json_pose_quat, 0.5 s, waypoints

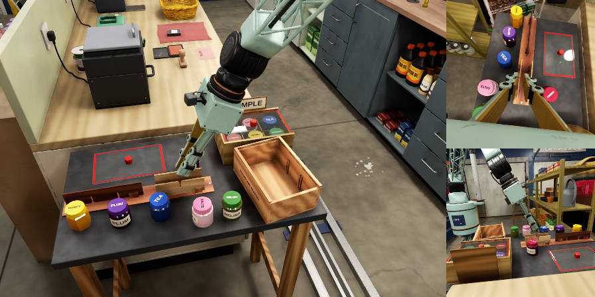R 688 688 111, 0 45 -89, 100 -1 0, 16. Base. Camera 7 737 740, 75 -17 -64, -22 -98 0
{"arm": {"position": [0.688, 0.688, 0.111], "rotation": [0.164, -0.690, -0.685, -0.166], "gripper": 0.016}, "base": [0.000, 0.000, 0.000]}

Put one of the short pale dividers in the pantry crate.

{"arm": {"position": [0.686, 0.702, 0.056], "rotation": [0.164, -0.687, -0.688, -0.167]}}
